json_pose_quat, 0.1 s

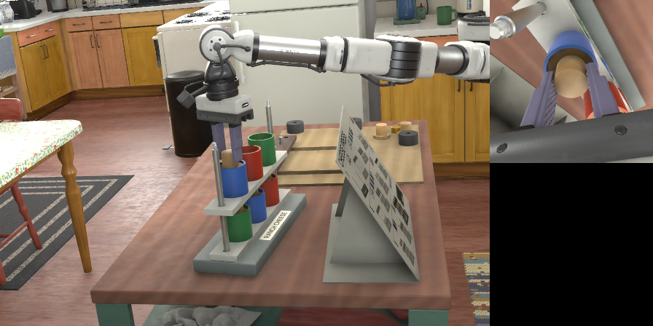R 783 409 1082, 0 0 -100, 87 -48 0, 31. Base. Camera 447 1695 1501, 22 -92 -31, -98 -20 -10
{"arm": {"position": [0.783, 0.409, 1.082], "rotation": [0.001, -0.862, -0.508, 0.000], "gripper": 0.031}, "base": [0.000, 0.000, 0.000]}

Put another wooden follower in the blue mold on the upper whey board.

{"arm": {"position": [0.783, 0.409, 1.076], "gripper": 0.030}}
